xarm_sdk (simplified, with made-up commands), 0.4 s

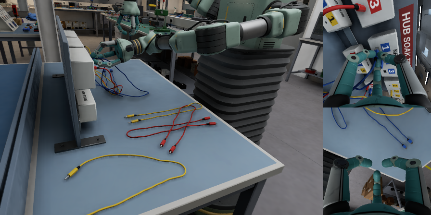R 520 -258 231, 0 0 -100, 0 -100 0, 26, tips 0 -21 132, 18 10 133, -18 10 133. L 726 -31 182, 98 6 -21, 19 22 96, 6, tips 0 8 146, 11 -6 146, -11 -6 146. Base. Camera 840 760 384, -41 -79 -46, -90 43 8
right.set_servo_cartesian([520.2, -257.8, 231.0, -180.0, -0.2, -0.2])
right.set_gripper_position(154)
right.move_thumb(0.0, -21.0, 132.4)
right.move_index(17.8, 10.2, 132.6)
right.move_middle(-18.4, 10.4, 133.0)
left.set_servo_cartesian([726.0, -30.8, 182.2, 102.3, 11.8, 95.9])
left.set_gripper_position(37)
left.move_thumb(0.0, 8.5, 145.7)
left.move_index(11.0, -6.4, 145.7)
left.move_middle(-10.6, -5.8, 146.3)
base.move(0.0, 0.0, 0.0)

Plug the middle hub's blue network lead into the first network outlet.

right.set_servo_cartesian([521.9, -257.7, 230.1, -180.0, -0.1, -0.2])
right.set_gripper_position(155)
right.move_thumb(0.0, -21.6, 132.4)
right.move_index(18.1, 10.2, 132.7)
right.move_middle(-18.2, 10.3, 132.9)
left.set_servo_cartesian([731.5, -28.3, 180.3, 101.2, 2.0, 95.9])
left.set_gripper_position(0)
left.move_thumb(0.0, -4.2, 138.9)
left.move_index(-6.4, 4.1, 135.6)
left.move_middle(7.1, 4.3, 135.5)
base.move(0.1, 0.0, 0.0)
